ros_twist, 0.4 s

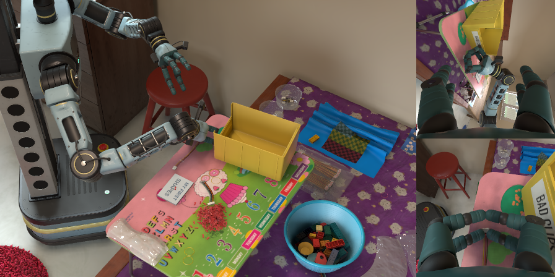R 504 -314 745, 37 53 -76, 82 -58 0, 0, tips 19 -6 109, 19 7 109, -19 9 110, -19 -9 110. L 451 -188 878, 32 -89 -31, 10 -29 95, 112, tips 19 66 131, 19 -66 131, -19 -66 131, -19 66 131. Camera 274 -1676 2259, 12 66 -75, 98 -18 0

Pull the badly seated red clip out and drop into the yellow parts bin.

right_twist: {linear: {x: 0.000, y: 0.000, z: -0.004}, angular: {x: 0.00, y: 0.00, z: 0.00}}
right_gripper: {position: 0.000}
right_thumb: {thumb_x: 0.000, thumb_y: 0.000, thumb_z: 0.000}
right_index: {index_x: 0.000, index_y: 0.000, index_z: 0.000}
right_middle: {middle_x: 0.000, middle_y: 0.000, middle_z: 0.000}
right_ring: {ring_x: 0.000, ring_y: 0.000, ring_z: 0.000}
left_twist: {linear: {x: 0.000, y: 0.000, z: 0.000}, angular: {x: 0.00, y: 0.00, z: 0.00}}
left_gripper: {position: 0.112}
left_thumb: {thumb_x: 0.000, thumb_y: 0.000, thumb_z: 0.000}
left_index: {index_x: 0.000, index_y: 0.000, index_z: 0.000}
left_middle: {middle_x: 0.000, middle_y: 0.000, middle_z: 0.000}
left_ring: {ring_x: 0.000, ring_y: 0.000, ring_z: 0.000}
